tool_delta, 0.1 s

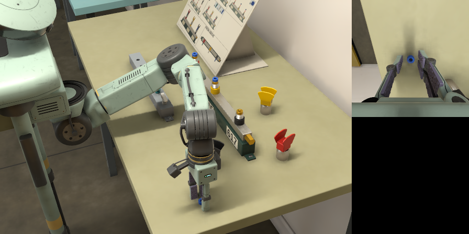R 26 902 829, 0 100 0, -34 0 94, 37. Base. Camera 921, -3 61 79, 100 5 0

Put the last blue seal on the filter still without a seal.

R500500499500500500500
